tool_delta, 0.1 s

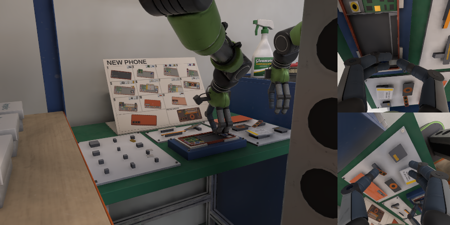R 375 184 844, 0 100 0, -5 0 -100, 65, tips 0 -42 146, 12 40 147, -12 40 147. L 149 244 757, -1 100 5, -32 -6 95, 11, tips 0 14 130, 12 -12 130, -12 -15 131. Base. Camera 271, 0 23 97, 100 2 0

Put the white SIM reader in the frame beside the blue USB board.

R500500500500500500501t500500500i500500500m500500500 L501499504500500500496t500499499i500500501m500504498 B500500500
